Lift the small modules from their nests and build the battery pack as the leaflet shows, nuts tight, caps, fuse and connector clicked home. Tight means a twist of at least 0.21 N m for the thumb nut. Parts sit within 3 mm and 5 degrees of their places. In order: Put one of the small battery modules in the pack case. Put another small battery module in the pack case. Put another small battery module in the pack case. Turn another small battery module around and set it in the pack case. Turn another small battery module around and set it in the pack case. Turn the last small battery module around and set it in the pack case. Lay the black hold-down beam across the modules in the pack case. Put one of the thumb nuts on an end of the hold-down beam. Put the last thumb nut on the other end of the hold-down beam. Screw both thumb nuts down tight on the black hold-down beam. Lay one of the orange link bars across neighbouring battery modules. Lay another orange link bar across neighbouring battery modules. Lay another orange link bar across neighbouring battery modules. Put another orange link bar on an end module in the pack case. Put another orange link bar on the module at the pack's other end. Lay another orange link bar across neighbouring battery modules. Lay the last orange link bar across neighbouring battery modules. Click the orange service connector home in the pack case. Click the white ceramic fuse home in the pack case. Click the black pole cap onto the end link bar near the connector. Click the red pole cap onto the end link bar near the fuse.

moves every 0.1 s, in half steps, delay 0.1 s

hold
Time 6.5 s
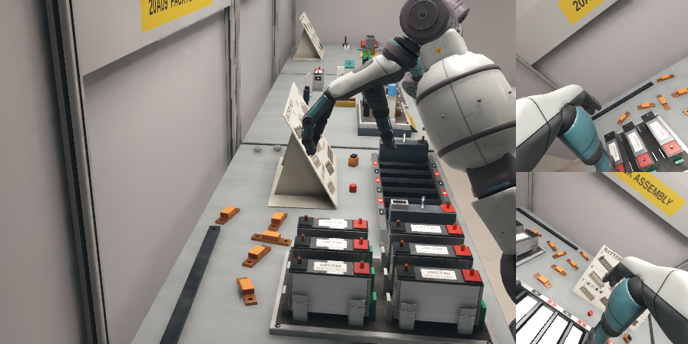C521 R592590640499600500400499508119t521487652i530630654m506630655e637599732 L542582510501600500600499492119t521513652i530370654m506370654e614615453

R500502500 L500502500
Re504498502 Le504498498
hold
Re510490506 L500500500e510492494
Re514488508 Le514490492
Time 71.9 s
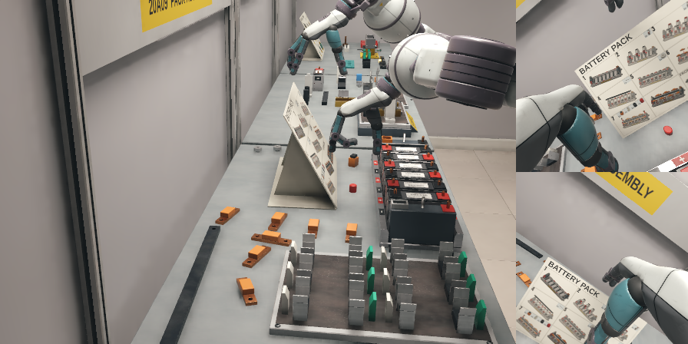C521 R544578678499600500400499508119t521486652i530630654m506630655e650579738 L563621624499600498599501489077t521506654i523375654m508443609e595549507

Lm500504489
Lt500503499m500501494
Li500497499
hold
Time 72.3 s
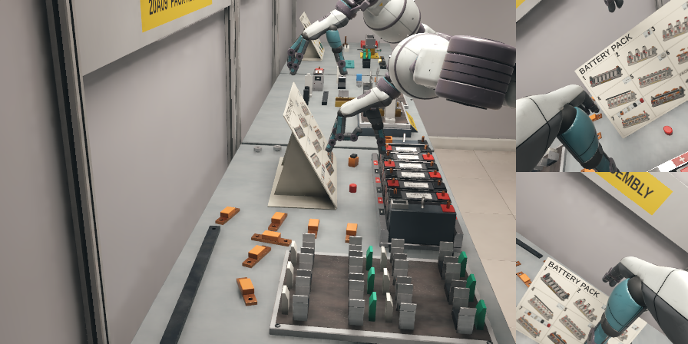C521 R544578678499600500400499508119t521486652i530630654m506630655e650579738 L563621624499600498599501489084t521514652i521374654m508445594e595549507

Ri499500500m500495500 Lm500500499
Ri497500500m500471496
Ri494500499m501438475
Ri493500499m502439452
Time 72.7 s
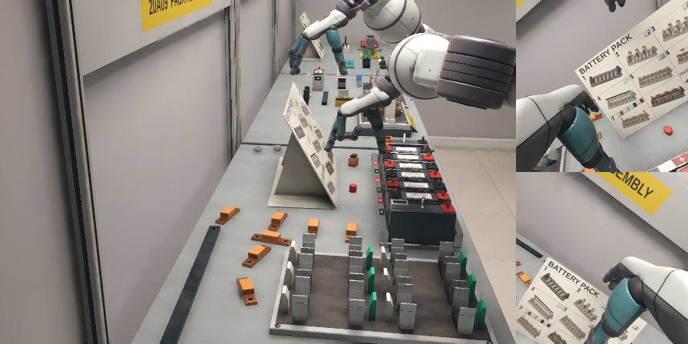C521 R544578678499600500400499508104t521486652i526629653m506593647e650579738 L563621624499600498599501489085t521514652i521372653m508445593e595549507

Rm502463450
Rm502486471
Rm501496490
Rm500498493
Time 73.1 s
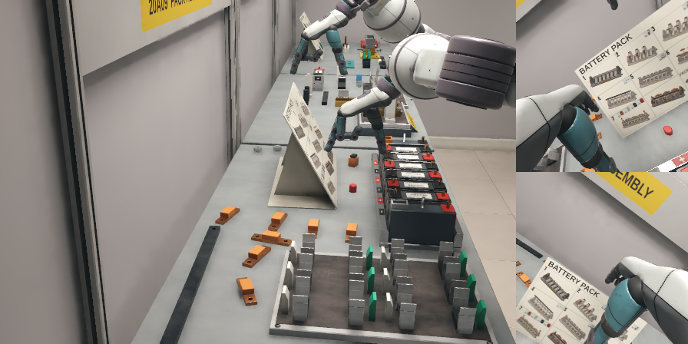C521 R544578678499600500400499508085t521486652i522629653m508555598e650579738 L563621624499600498599501489085t521514652i521372653m508445593e595549507

hold
hold
hold
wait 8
R494488486t500502500i500491502 L484498482t500493502i500502501
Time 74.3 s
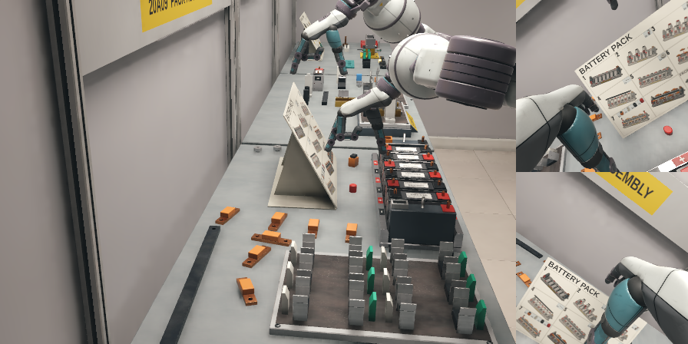C521 R544578678499600500400499508085t521486652i522629653m508554593e650579738 L563621624499600498599501489085t521514652i521372653m508445593e595549507

R485480468t500505501i500488502 L463498459t500489502i500505502
R471492435t500508501i500487501 L438504429t500487501i500508501e515510436
R456512403t500509501i500489500 L422514406t500488500i500510501e520516422
R443532389t500510500i500490500 L412520396t500490499i500509499e524524413
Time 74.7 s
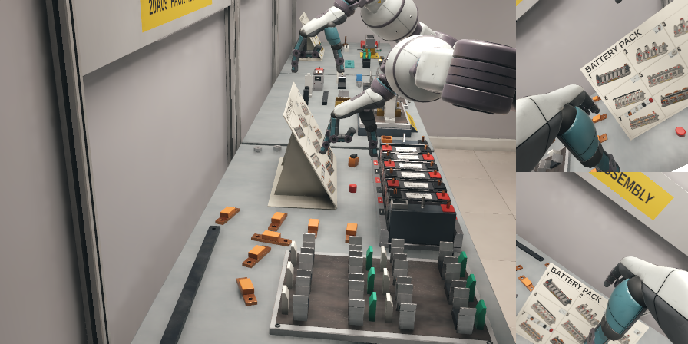C521 R540576669499600500400499508071t522493653i522615654m508554593e640578731 L555622614499600498599501489068t522501653i522381656m508445593e597551495

R437544387500502502500t500510500i500490499 L410524394t500490500e526528415
R436552391t500510500i500490493 L410524396502500502500t500491499i500505499e526530423
R436552395t500510500i501490487 L412524398t501490493i500507500e526526431
R434556397t500510497i502491484 L414526398t502489485i500510496e525524441
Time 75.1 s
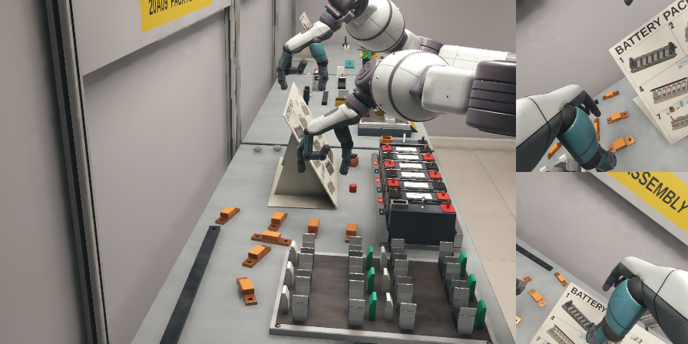C521 R527585645499600500400499509051t522506653i522600650m508554593e625580716 L536627591499600498599501489050t522488652i522390654m508445593e603557479

R432560400t501510490i503492489 L412526396t502490482i501511490e523530447
R428566404500500504500t502511483i501496494 L410530396i502510485e521530454
R426566406t502509484i501497498 L410532396t500494494i502508485e519528460
R424564408500502504500t501504491 L410526396t500497499i501502495e515524468
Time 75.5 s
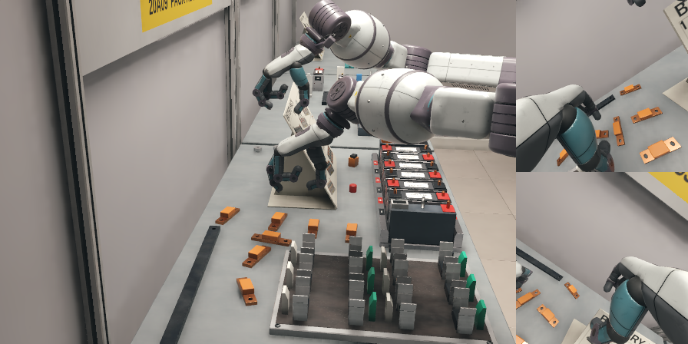C521 R512598624499600500400499509031t524521640i525591635m508554593e613584698 L517633569499600499599501489030t524476634i524406641m508445593e607562470

R426568410t500503496i500498500 L414530396t501494499i500502502m500500498e513528474
R424574414t500503499 L414530396502498504500t500503500i500500498m500500499e510526480
R422574416t500503499 L412528398t500501500i501503496
R420578420500502504500t500499501i500499500 L412530398t500500501m500500501
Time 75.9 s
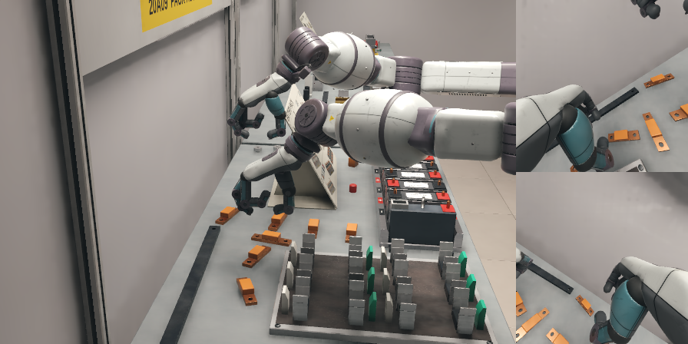C521 R496612605499600500401499510025t524526633i525589635m508554593e603588677 L498639547498600499599502489026t524474633i524408637m508445592e609568466

R422580424t500501500i500501500 L412536398t500497500i500503499e492532506
R422584428500500506500i500501500 L410534398t500491497i501509497m500500497e488532514
R426590432498500506500 L410532400t500500499i500501500m500501500e483534524
R437602443 L414536402m500500501e479540532
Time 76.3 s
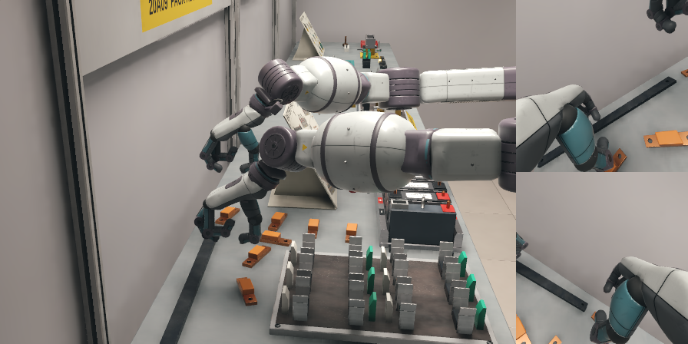C521 R480629589498600500401498510024t524527633i525589635m508554593e598592653 L480645525498600500599502489018t524468632i526415633m508445591e606575469

R449604455i500499500 L418534408t500504501e473542543
R469590477 L436530425e477538541
R488566492 L455522453
R498532504 L478512480
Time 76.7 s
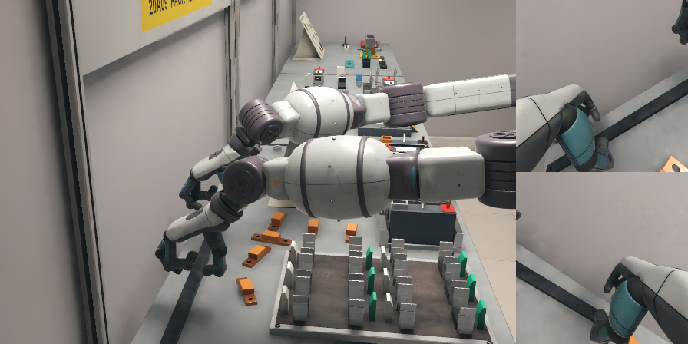C521 R471649580498600500401498511024t524527633i525588635m508554593e598598638 L465652507498600500599502489024t524472633i525411635m508445593e601583477

L494502498
hold
R500500500
hold
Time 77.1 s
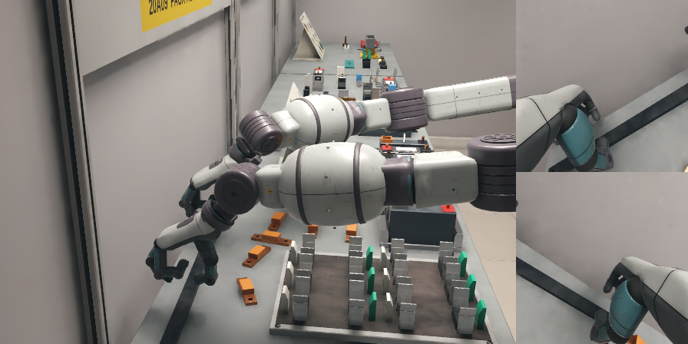C521 R471651581496600499401496511024t524527633i525588635m508554593e598599639 L463653505497600499599503489024t524472633i525411635m508445593e601584478

hold
L498500504
R498500502 L496500504
hold
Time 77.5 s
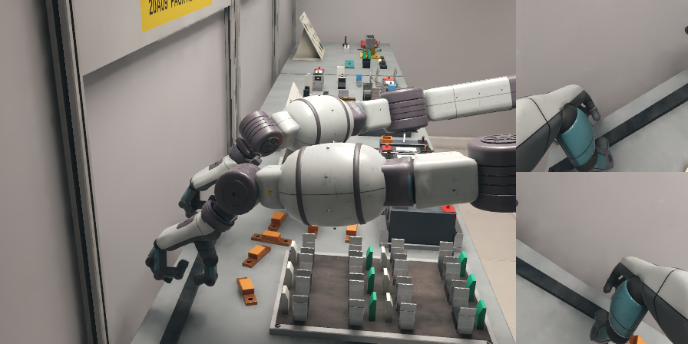C521 R471652581496600500401496511024t524527633i525588635m508554593e598599638 L463653506497600499599503489024t524472633i525411635m508445593e601584479

hold
hold
hold
R500518500 L500518500
R500538500 L500536500502500500500
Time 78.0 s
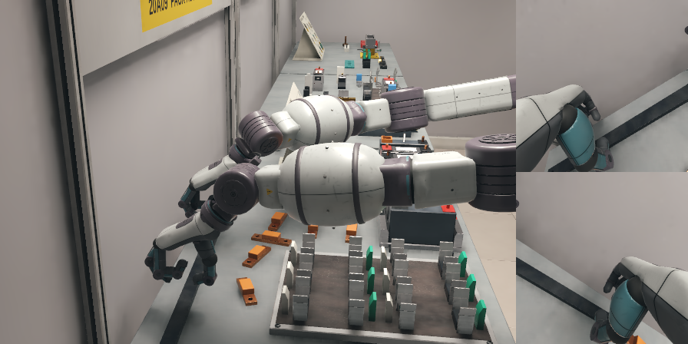C521 R470652581496600499401496511024t524527633i525588635m508554593e598600638 L462653506497600499599503489024t524472633i525411635m508445593e600584479

R498552498 L500550500
R496552498 L500550498
R500550498 L500548500
R502542500t500502500i500498500e502508496 L500540500t500499500i500501500
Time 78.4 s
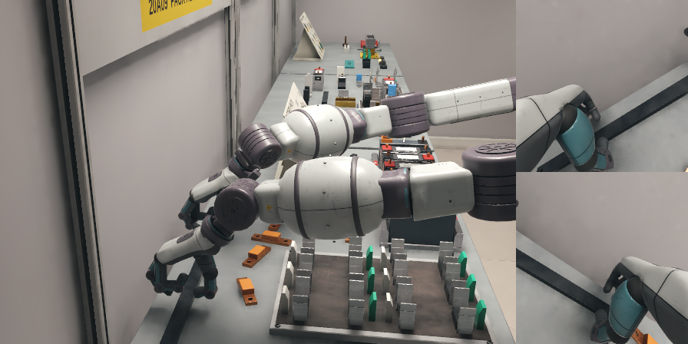C521 R470663581497600500401497511023t524527633i525588635m508554593e599604635 L463663506497600500599503489024t524472633i525411635m508445593e600590481

R502524500t500505500i501495500e498496500 L500524500t500496500i500505500
R500510502e498494500 L500510500t500496500
Ri500495500 Lt500496500i501505500
Ri500495500 Li501505500
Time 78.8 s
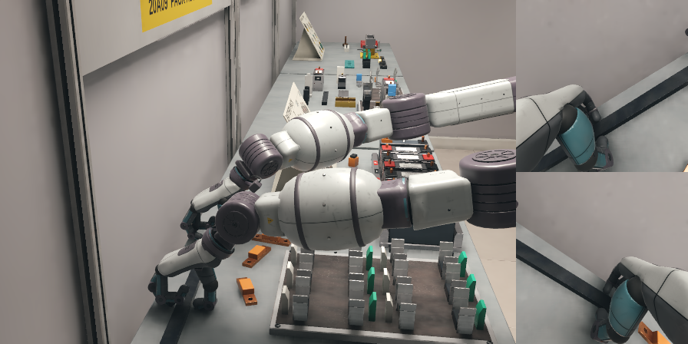C521 R470666581496600500401496511017t524531633i526584635m508554593e599603635 L463667506497600500599503489018t524469633i525416635m508445593e600592482

Rt500502500
Rt500503501i500496501 Lt500498501i500504501
Rt500504501i500501501 Lt500497500i499499500
R500510500502500500500t500499500i500501500 Lt500497500
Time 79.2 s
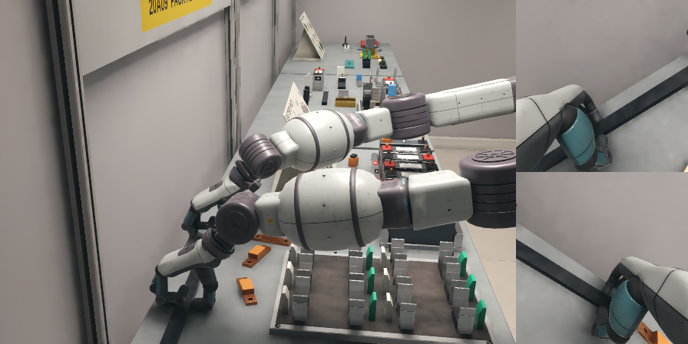C521 R470666581496600499401496511013t524533633i526579635m508554593e599603635 L463667506497600500599503489013t524466633i526420635m508445593e600592482

Rt500503499i500497499m500500498 Lt500500499i500502499
Rt500506498i501492497m501499496 Lt500497499i501507498m500500497
R498510500t501509497i502490496 Lt501493498i502511497m500501496
Rm500500496 Lt501492497i502510496m500500496
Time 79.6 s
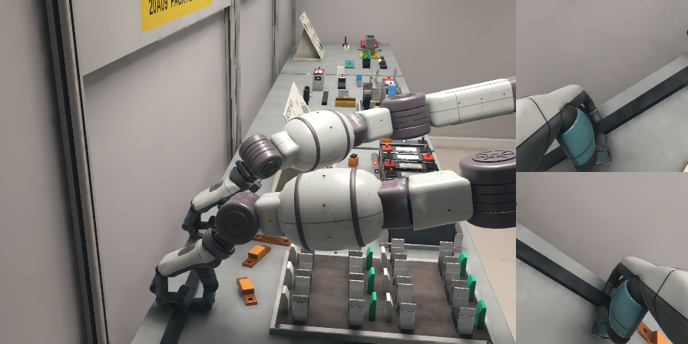C521 R470666581496600500401496511011t524535632i526578634m509554590e599603635 L463667506497600500599503489012t524465632i526421635m508445591e600592482

Rt501509498i502491497m500500496 Lt501491497i502510496m500500496
Rm500500496 Lm500500496
Ri501490497m500500496 Lm500500496
Lm500500496
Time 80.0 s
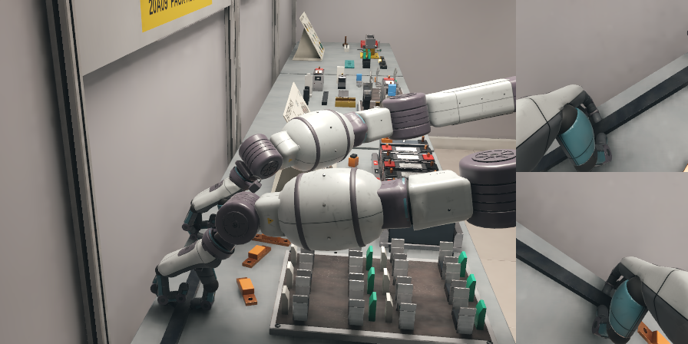C521 R470666581496600500401496511010t524535632i527578635m509554585e599603635 L463667506497600500599503490011t524464633i527421635m508446586e600592482

Rt501509497m500500496
R498508500 Lm501500496
R498500500 L498494502
R498488500m500501498 L498482500e502482494
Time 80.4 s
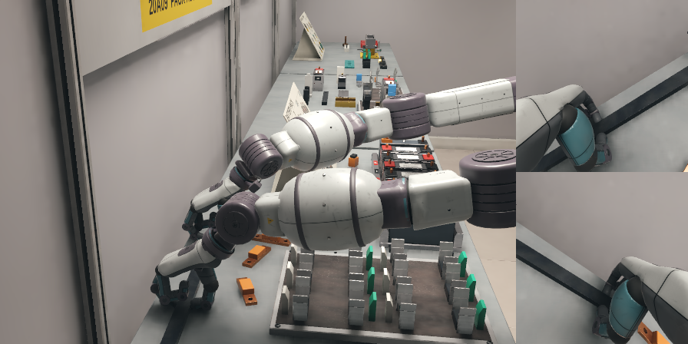C521 R470666581496600500401496511010t524535633i526578635m509554581e599603635 L463667506497600500599503490011t524464633i527421635m509445581e600592481

R500462500 L498456500500500502500m500499498e506468486
R504434500 L502428502e506460482
R512404504 L514400504e511446472
R522388508 L524384509
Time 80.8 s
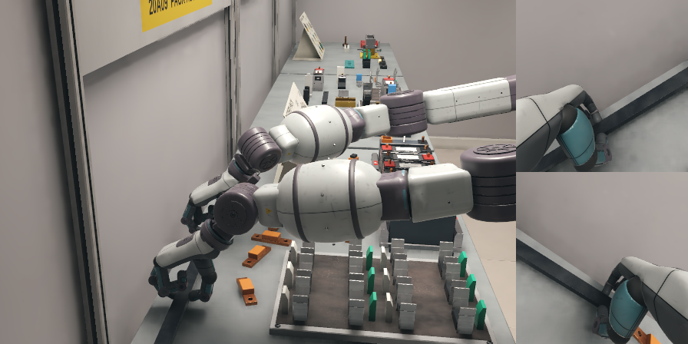C521 R470657581496600500401496511011t524535633i526578635m509555579e598598640 L462658506496600500599504490011t524464633i527421635m509445579e601584478

R534384513 L536380515
R546388521 L546386521
R557396527 L557392527e533438451
R565400533 L567396533e539436451
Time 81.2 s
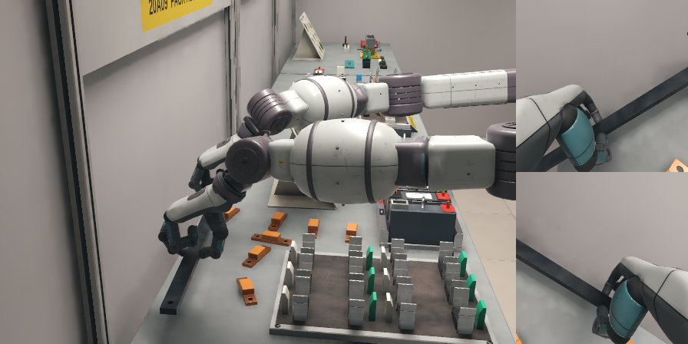C521 R478633584495600500401495511011t524535633i526578635m509555579e598588656 L470634509496600500599504490011t524464633i527421635m509444579e608571467

R575406536 L577404538500500498500e539444453
R579412540 L581412542e539452459
R585422546 L585422546e537458463
R587432550500498496500 L589430550e537464465
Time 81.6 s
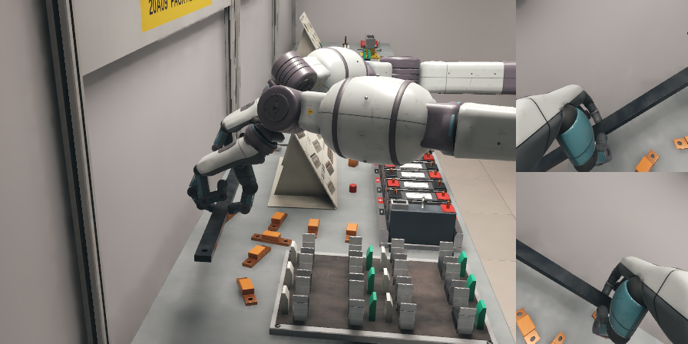C521 R493615592494600500401494511011t524535633i526578635m509555579e602582675 L486616517496600500599504490011t524464633i527421635m509444579e616560457

R589436556 L591436556500500498500e535466469
R593444560 L595444560e531466475
R597456562 L599456564e528472479
R597464566 L599464566e524476483
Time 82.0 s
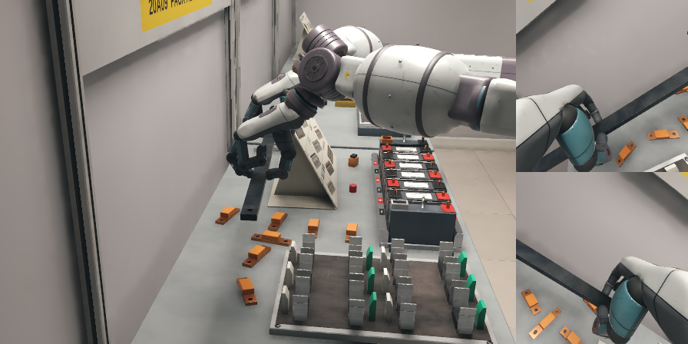C521 R512602604494600500401494510011t524535633i526578635m509555579e610578694 L505604529495600500599505491011t525464633i527421635m509444579e624554451

R598478568500498496500 L600476568500498498500e518482488
R598490572 L600490572e512484494
R598508574 L600508574e504490500
R594524572 L596526572500500496500e498494504
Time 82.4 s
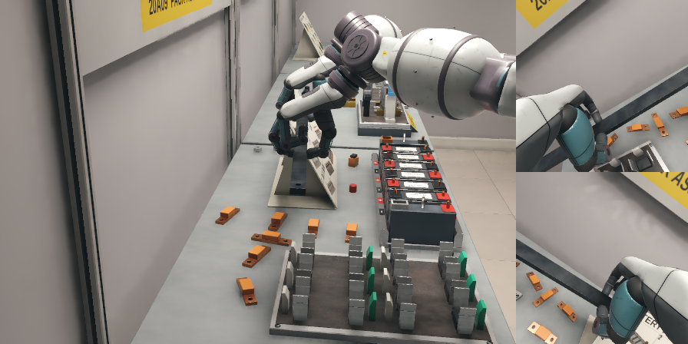C521 R533599618494600500401494509011t524535633i526578635m509555579e623579713 L526600543495600500600505492011t524464633i527421635m509444579e627551449

R583548566 L585548566e492502506
R573574558 L573572558e484516510
R553590543 L551590543e482528508
R535596527500498498500 L533594529e482530508
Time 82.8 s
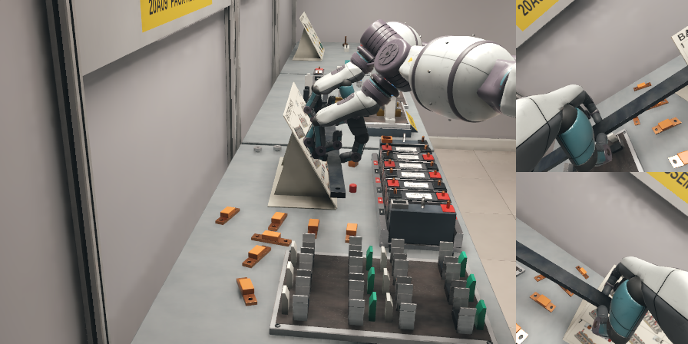C521 R550610631495600500401495509011t524535633i526578635m509555579e637586728 L544612556496600500600504492011t525464633i527421635m509444579e624554451

R516580514 L516578514502500498500e488526504
R508556504500500498500 L508552506
R504528500 L504526500
hold
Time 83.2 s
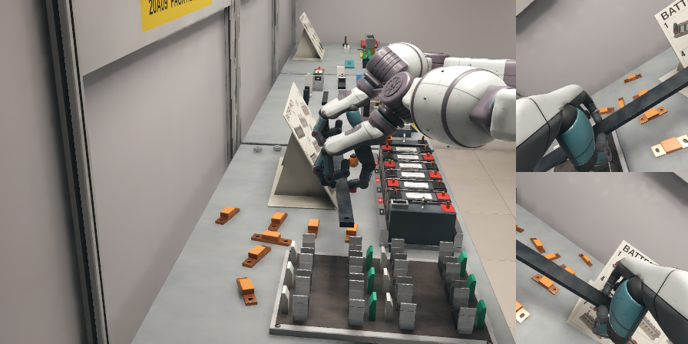C521 R553625634496600500400496509011t524535633i526578635m509555579e641592730 L547627559497600500600503493011t524464633i527421635m509444579e622558451

hold
hold
hold
hold
R502498500
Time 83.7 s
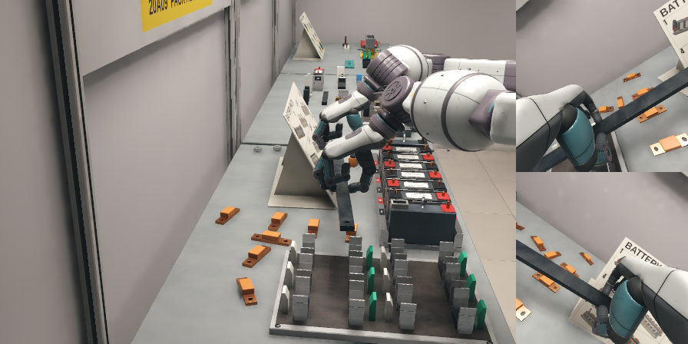C521 R553626634496600500400496509011t524535633i526578635m509555579e641592730 L547627559497600500600503492011t524464633i527421635m509444579e622559451

R502496498 L502496498
hold
R502498500
L502498500
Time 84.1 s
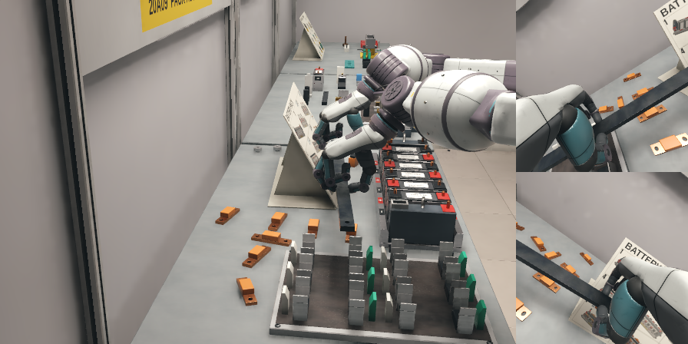C521 R553625634496600500400496509011t524535633i526578635m509555579e640591730 L547627559497600500600503492011t524464633i527421635m509444579e622558451

hold
B499498500
B496494499
B491487497
B485480495
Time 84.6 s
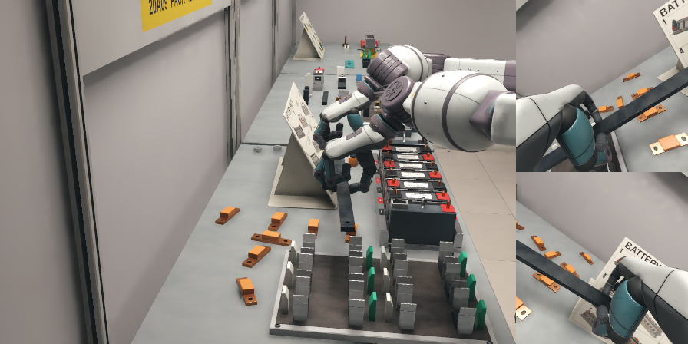C521 R554626635496600500400496509011t524535633i526578635m509555579e643591733 L548628560497600500600503492011t524464633i527421635m509444579e624559454

B481474494
B478470493
B475467492
B474466492
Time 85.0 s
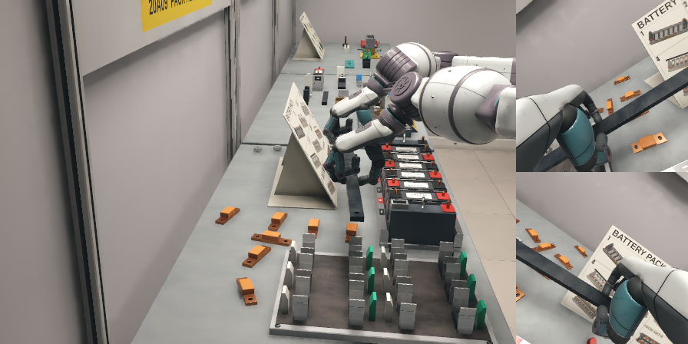C521 R565625649496600500401496511011t524535633i526578635m509555579e656591746 L557627575497600500599503490011t524464633i527421635m509444579e631559467

B474465493
B476467493
B478469493
B481474493
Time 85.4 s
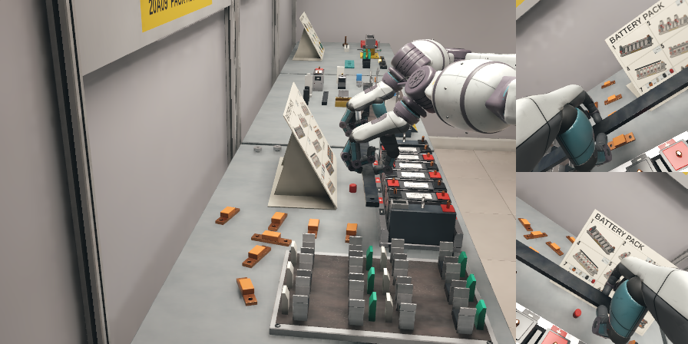C521 R578625667495600500401496513011t524535633i526578635m509555579e671591761 L569627592497600500599503488011t525464633i527421635m509444579e640558483

B484479495
B489485497
B494492499
hold
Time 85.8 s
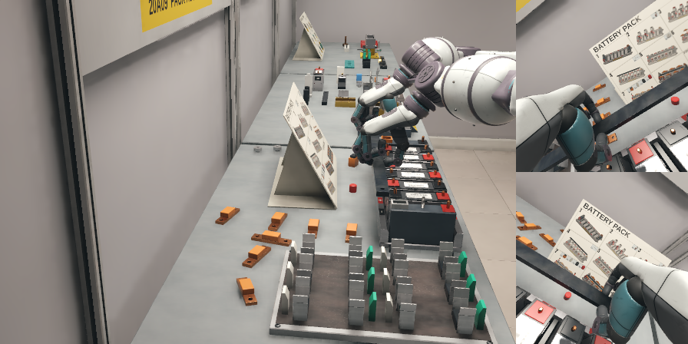C521 R586625677495600500401495514011t524535633i526578635m509555579e679591768 L576627602497600500599503487011t525464633i527421635m509444579e645558490

hold
hold
hold
hold
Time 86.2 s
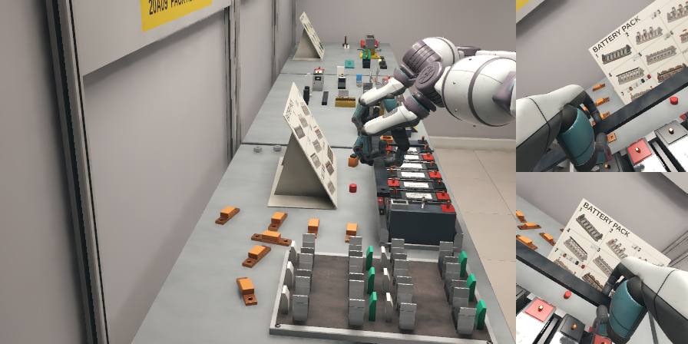C521 R585626676496600500401496514011t524535633i526578635m509555579e678591768 L575628601497600500599503487011t525464633i527421635m509444579e645559490

R504490502 L504488502
R506482504 L506482504
R515476509 L517476509
R529474518 L531474518
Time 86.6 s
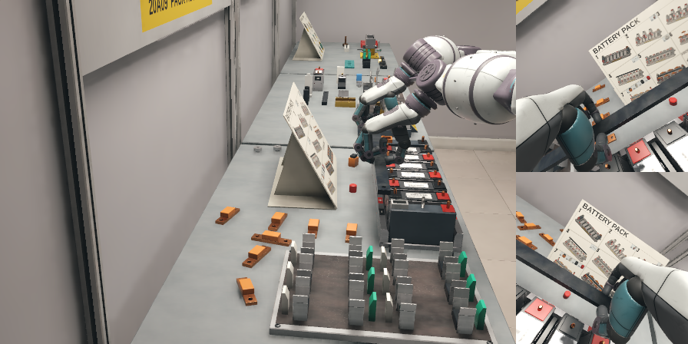C521 R587623677496600500401496514011t524535633i526578635m509555579e680590769 L576625602497600500599503487011t525464633i527421635m509444579e645558490

R553480532 L553478532
R574490544 L572488545e488482521
R584508550 L584506552e480486530
R586520551 L584520552e475492536
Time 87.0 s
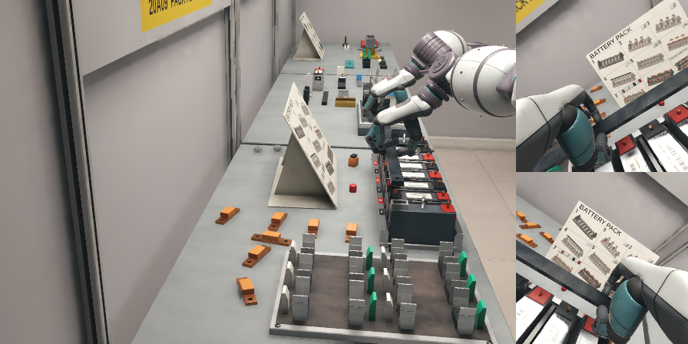C521 R598620684495600500401495514011t524535633i526578635m509555579e693589777 L588622609496600501599504487011t525464633i527421635m509444579e643555494

R576534544 L576536544e473504534
R561542535 L561542537e472510532
R538544523 L540540523e480512522
R519536513 L519534513e487512511
